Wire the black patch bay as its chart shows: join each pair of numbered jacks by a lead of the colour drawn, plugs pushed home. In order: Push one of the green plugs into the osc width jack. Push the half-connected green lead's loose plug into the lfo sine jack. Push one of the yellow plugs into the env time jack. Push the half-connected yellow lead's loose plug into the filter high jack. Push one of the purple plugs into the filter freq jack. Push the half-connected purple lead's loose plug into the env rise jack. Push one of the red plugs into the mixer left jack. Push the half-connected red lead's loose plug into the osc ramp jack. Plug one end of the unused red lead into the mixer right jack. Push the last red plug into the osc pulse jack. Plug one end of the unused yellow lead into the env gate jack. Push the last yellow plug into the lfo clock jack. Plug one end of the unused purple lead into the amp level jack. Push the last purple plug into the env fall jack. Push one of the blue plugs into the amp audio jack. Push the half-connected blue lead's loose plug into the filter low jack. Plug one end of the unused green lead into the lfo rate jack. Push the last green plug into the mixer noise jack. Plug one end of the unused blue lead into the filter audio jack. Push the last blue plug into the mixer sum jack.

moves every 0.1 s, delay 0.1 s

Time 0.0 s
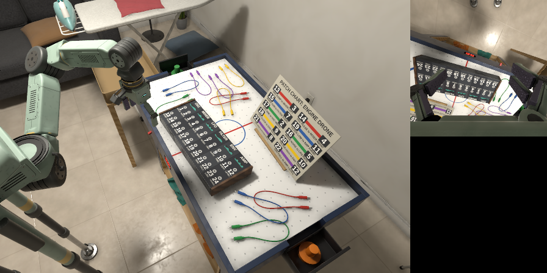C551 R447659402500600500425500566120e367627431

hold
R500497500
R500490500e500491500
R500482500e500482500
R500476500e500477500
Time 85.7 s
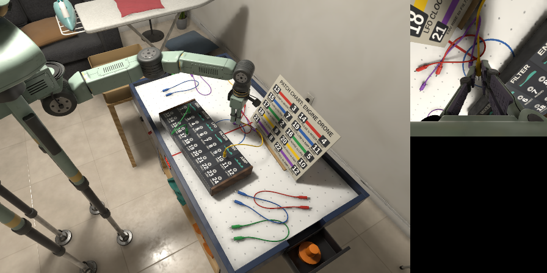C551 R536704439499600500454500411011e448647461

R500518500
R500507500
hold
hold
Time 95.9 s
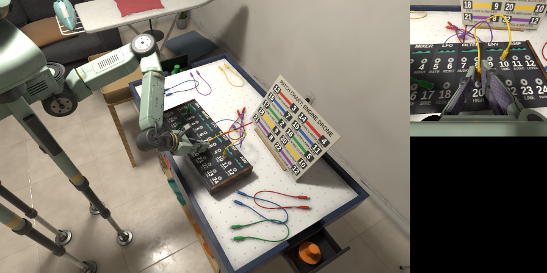C551 R499699400569561538549500413011e445634462

R496502497494500511500
R496502498492500514500
R495502497492501514500
R495502497492501515500
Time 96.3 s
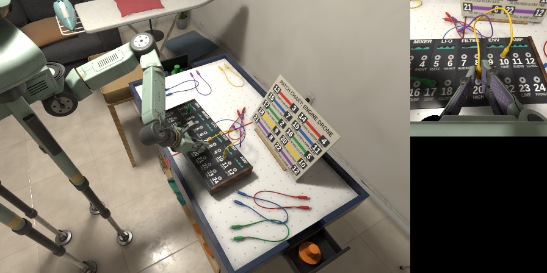C551 R498698400563570535549499413011e444635465

R496503498492501515497
R498505500493500515500
R497505500493500515500
R496506499493500515500
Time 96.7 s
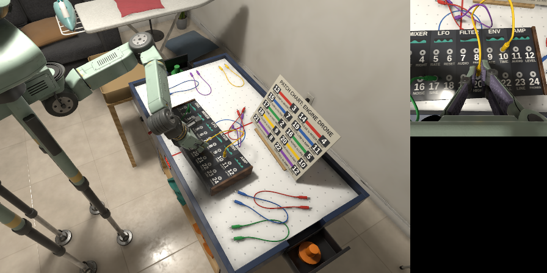C551 R498697399549583526549499413009e442636469

R496506499493500514500
R496507500495500510500
R497508500
hold
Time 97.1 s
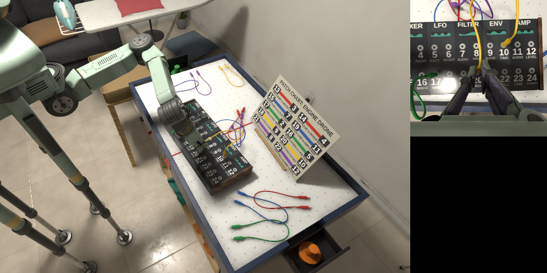C551 R497696399535592519549499413009e441639471

hold
hold
R498504501500500503495
R498501501500500503495
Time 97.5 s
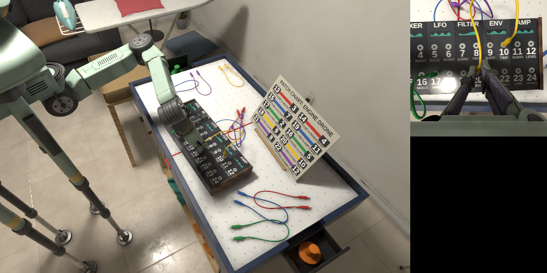C551 R497696399535592519549499413009e441639471

R497501501500500502495
R496501500
R498506499
R501512499499500501500
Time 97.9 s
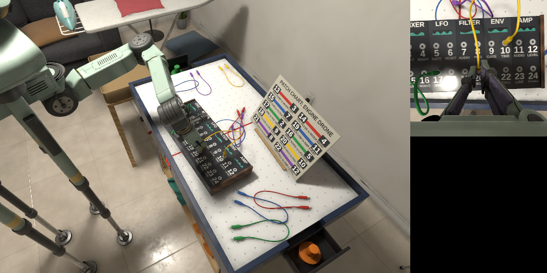C551 R496695399534592519549500413006e441638471

R502515501
R502517501
R502519501
R502520501
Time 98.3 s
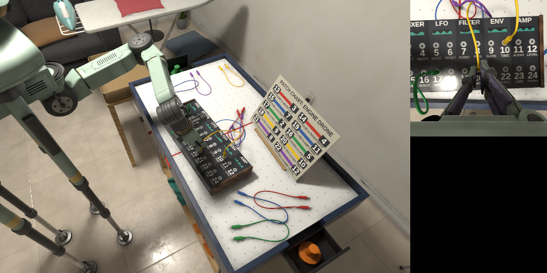C551 R496696399534592519549500413006e441639471

R502521501
hold
hold
R502509501
R502500501
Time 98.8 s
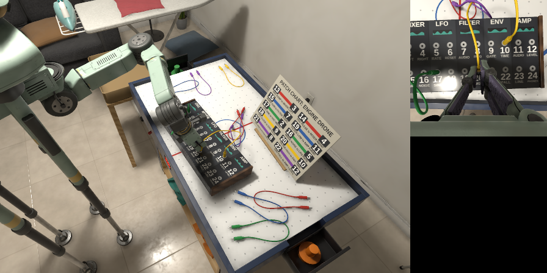C551 R496696399535592519549500413006e441639471

R502496501
R502494501
hold
R502494500
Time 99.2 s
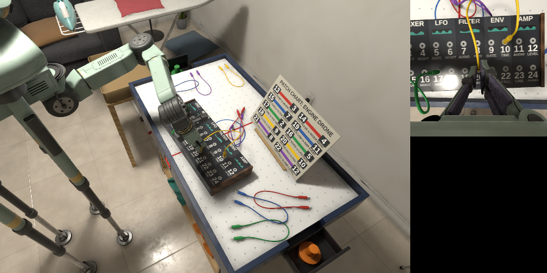C551 R496695399532593518549500413006e441638471

hold
hold
R500490500500501500500
R500483500501502500500
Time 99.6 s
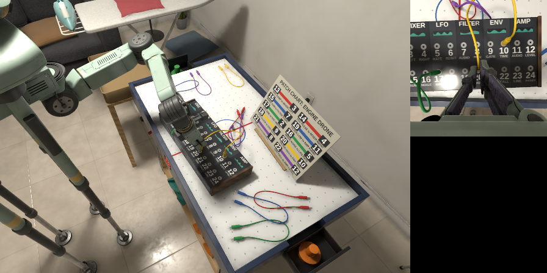C551 R496694399533593518549500413005e441638471

R501467500501503501500
R500455500501504502500
R502444502501505503500
R504439505501508504500
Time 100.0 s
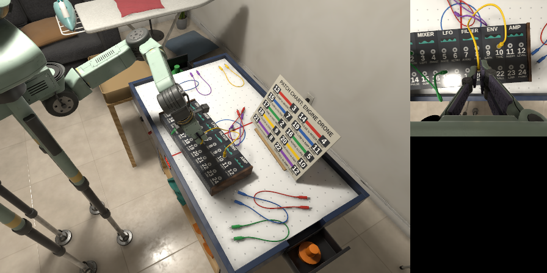C551 R496682399532593518545501411005e440632470

R510447513501512506500
R518459523502516507500
R529475536503522510500
R537487546503527512500
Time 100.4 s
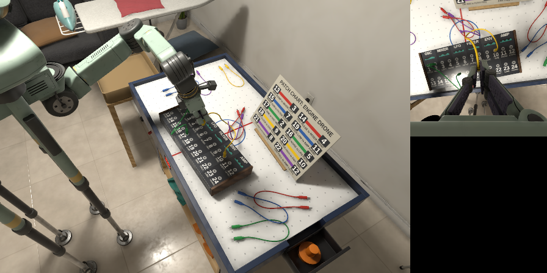C551 R500659404527595514530506405005e437623470

R542497553502531513500
R544501555500532512500
R542506553499532511500
R538512548499529509500
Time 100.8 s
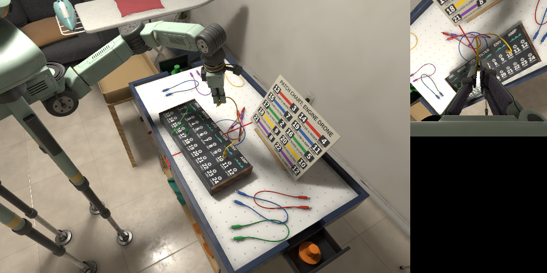C551 R514656422515598508493510401005e438625469

R530525538499524507500
R522538528499519505500
R513554515500514503500
R506564506500510501500
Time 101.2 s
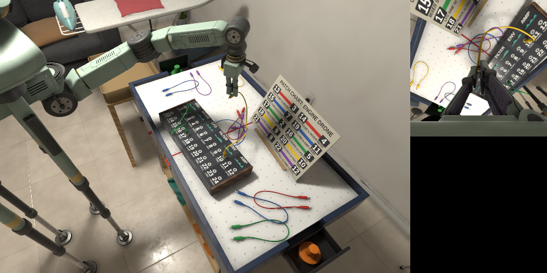C551 R529665441503600501453502412005e444631463

R502568502500507501500e501539514
R501563500500504501500
R501553499500503501500
R500541500500502500500
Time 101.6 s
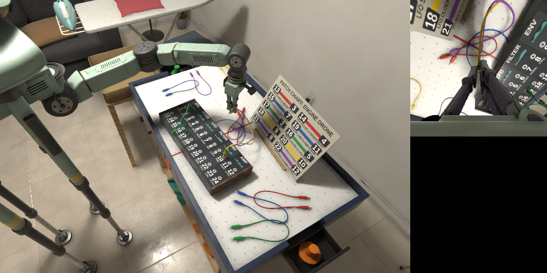C551 R531691443500600500443500418005e445646467

R500527500
R500516500
R500507500
R500502500
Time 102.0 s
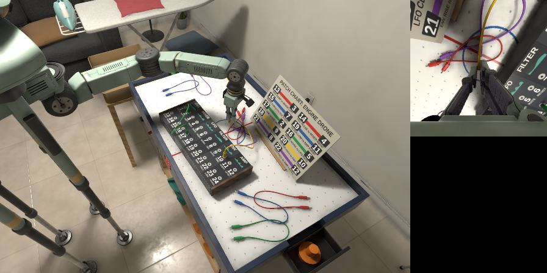C551 R531703443500600500442500419005e445652469

hold
hold
R501502499
R502505499
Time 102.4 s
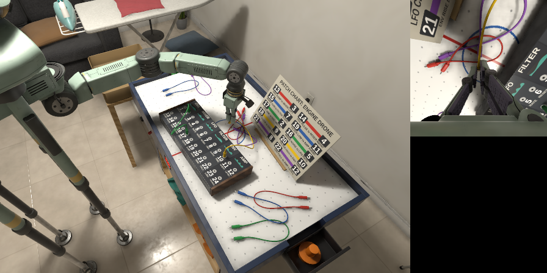C551 R531705443500600500442500419005e444652469

R503508498
R504510497
R505511496
R506510496
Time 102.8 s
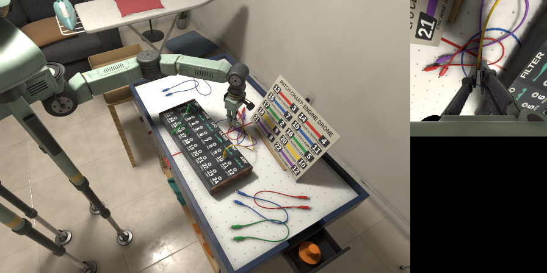C551 R532708442500600500442500419005e445654468

R506512495
R506514495
R505515496
R504514497
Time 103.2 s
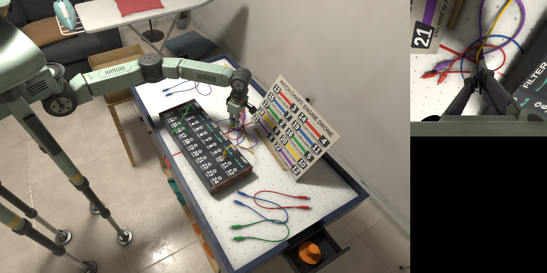C551 R535712440500600500442500419000e447655464

R503510498
R502509498500500500526
hold
hold
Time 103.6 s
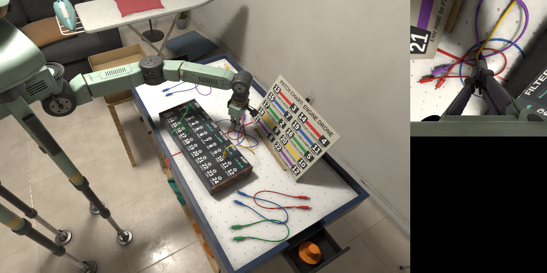C551 R536714439500600500442500419000e449656462

hold
hold
hold
hold
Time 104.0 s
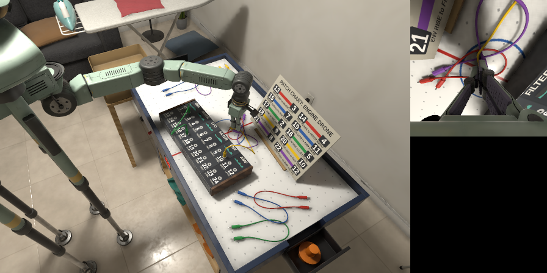C551 R536714439500600500442500419002e449656461

hold
hold
hold
R500508501
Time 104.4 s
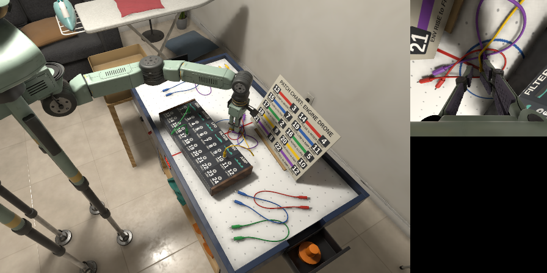C551 R536714439500600500442500419023e449656462

R500499501
R500489500
R500478500
R500472500
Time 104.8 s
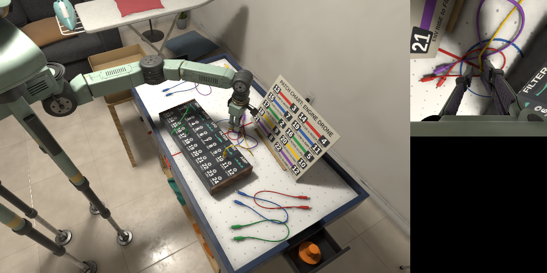C551 R536711439500600500442500419024e449655462

R500481500
R500493500
hold
R500500500
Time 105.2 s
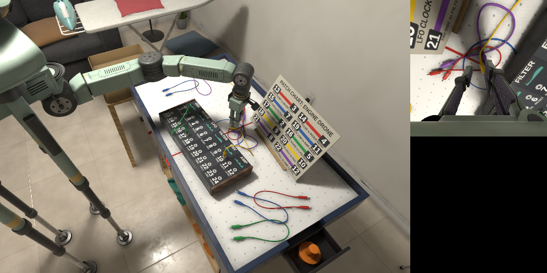C551 R536705439500600500442500419026e449651462

R500501500500499500500
R498506499500494500500
R495513498500488500500
R495520497500487500500
R496523498499489500500
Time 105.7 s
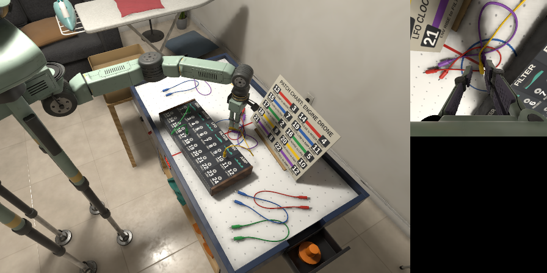C551 R535706439500600500447500416026e448653463

R498520498499493500500
R499514500
R500507500
hold
